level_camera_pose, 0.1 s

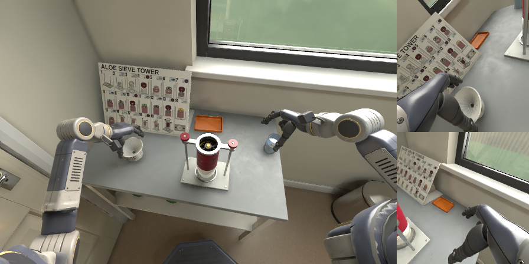R 247 475 367, -40 92 1, -9 -5 99, 96, tips 15 -9 124, 23 102 125, 6 102 125, -10 41 66, -21 39 60. L -269 585 397, 0 100 0, -50 0 -87, 96, tips 15 12 123, 21 -106 124, 4 -106 125, -13 -107 122, -28 -104 102. Base. Head -5 52. Camera 683, 0 78 62, 100 0 0
R562619342460592501491495599096t500500500i500500500m500500500r500500500l500500500 L433646349500600500450500413096t500500500i500500500m500500500r500500500l500500500 B500500500 E500500

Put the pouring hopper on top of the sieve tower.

R573627347449586504501495600096 Lt500500501r500501500
